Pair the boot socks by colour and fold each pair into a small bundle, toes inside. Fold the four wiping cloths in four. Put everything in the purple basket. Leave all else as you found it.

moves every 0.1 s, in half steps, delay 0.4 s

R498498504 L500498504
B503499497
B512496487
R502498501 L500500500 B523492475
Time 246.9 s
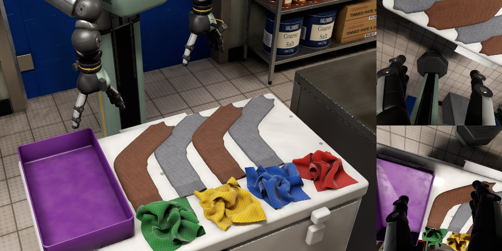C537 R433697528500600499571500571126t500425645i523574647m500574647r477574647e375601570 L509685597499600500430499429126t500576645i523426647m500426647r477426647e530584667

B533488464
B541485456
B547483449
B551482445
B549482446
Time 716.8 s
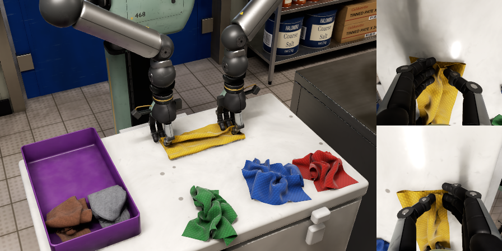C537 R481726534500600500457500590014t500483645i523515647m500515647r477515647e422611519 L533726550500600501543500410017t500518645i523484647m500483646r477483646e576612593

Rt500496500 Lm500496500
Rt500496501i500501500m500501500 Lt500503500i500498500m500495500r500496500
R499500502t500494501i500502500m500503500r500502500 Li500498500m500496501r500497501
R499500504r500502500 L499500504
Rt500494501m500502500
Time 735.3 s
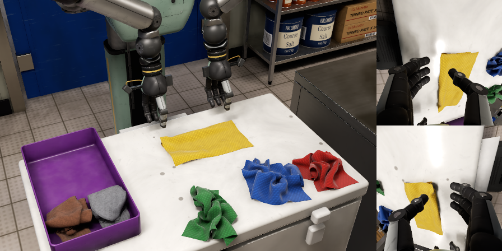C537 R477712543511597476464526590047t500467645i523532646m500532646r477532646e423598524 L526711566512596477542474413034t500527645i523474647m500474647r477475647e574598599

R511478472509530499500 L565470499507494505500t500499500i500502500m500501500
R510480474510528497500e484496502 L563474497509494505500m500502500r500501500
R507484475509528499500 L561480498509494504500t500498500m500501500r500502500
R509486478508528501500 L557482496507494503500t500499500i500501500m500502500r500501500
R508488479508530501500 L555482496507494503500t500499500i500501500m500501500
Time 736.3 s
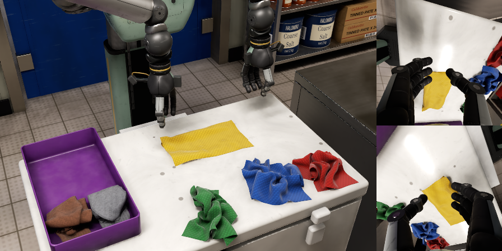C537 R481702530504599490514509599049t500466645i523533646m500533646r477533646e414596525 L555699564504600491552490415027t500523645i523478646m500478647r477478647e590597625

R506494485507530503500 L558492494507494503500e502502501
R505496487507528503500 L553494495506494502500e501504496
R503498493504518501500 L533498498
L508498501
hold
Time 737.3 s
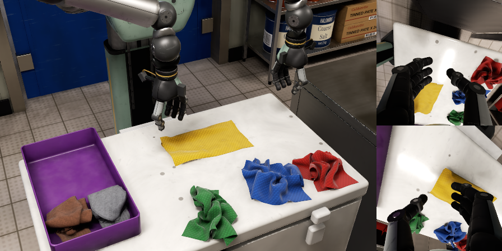C537 R484699524500600500550500586049t500466645i523533646m500533646r477533646e416599523 L577695562500600500558499419028t500524645i523478646m500478646r477478647e593598630

R547518522500528500500
R546518520500530500500e553516501
R541520520500530500500e551516502
R538522519500530500500
R534524517498530499500
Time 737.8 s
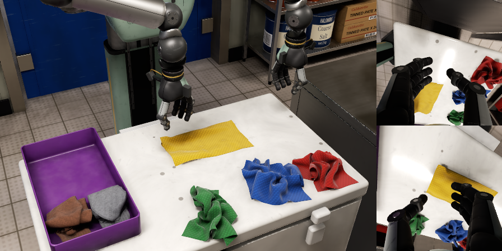C537 R490701526500600500559500580049t500466645i523533646m500533646r477533646e420600523 L577695562500600500558500419028t500524645i523478646m500478646r477478647e593598630

R532524517498528499500
R530524516501526498500
R528526515501522498500
R527532515500518500500
R525534514500512500500
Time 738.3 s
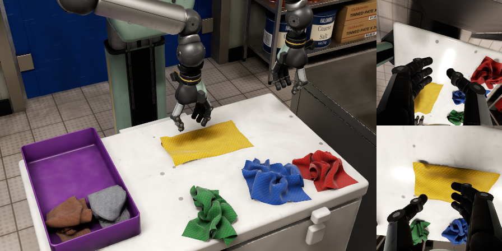C537 R502708531500600500580500560049t500466645i523533646m500533646r477533646e433605523 L577696562500600500558500419028t500524645i523478646m500478646r477478647e593598630

R519532512499510497500
R510528508499508497500
R503524503500504500500
R497520501
R497516501
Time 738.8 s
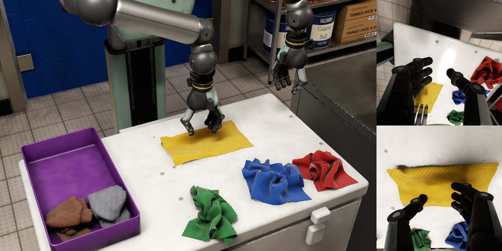C537 R510716535500600500589500546049t500466645i523533646m500533646r477533646e442613524 L577696562500600500558500419028t500524645i523478646m500478646r477478647e593598630

R497512501
Re504500501
R497500501
L497498501
hold
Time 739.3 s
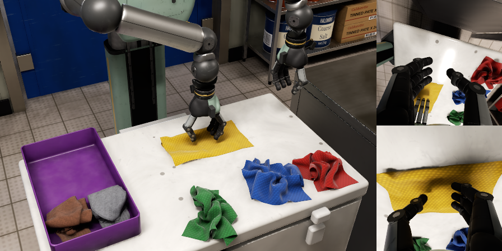C537 R511723535500600500590500543049t500466645i523533646m500533646r477533646e445618524 L577696562500600500558500419028t500524645i523478646m500478646r477478647e593598630

hold
hold
hold
R496498500
hold
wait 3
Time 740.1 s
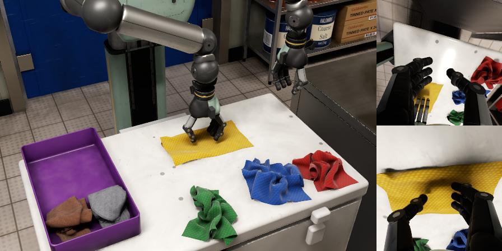C537 R511723535500600500590500543049t500466645i523533646m500533646r477533646e445617524 L577696562500600500558500419028t500524645i523478646m500478646r477478647e593598630

R497502501
R497504501
R497504501
R497502501
R497504501
R497504501
R497504501
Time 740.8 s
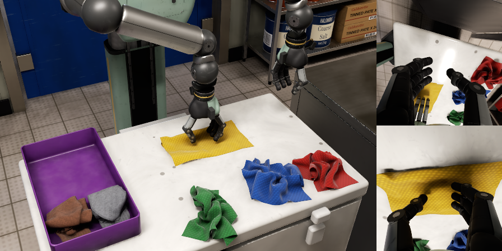C537 R511724535500600500590500543049t500466645i523533646m500533646r477533646e445618524 L577696562500600500558500419028t500524645i523478646m500478646r477478647e593598630

R497502501
R497504501
R497504501
R497504501
R497502501t500501500
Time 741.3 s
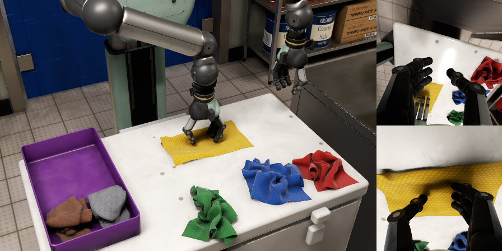C537 R511725535500600500590500543049t500466645i523533646m500533646r477533646e446619524 L577696562500600500558500419028t500524645i523478646m500478646r477478647e593598630

R497504501t500504500i500498500m500498500r500498500
Rt500501500i500499500m500499500r500499500
R497502501
R497504501t500505499i500497500m500498500r500498500
Rt500509498i500495499m500495499r500495499
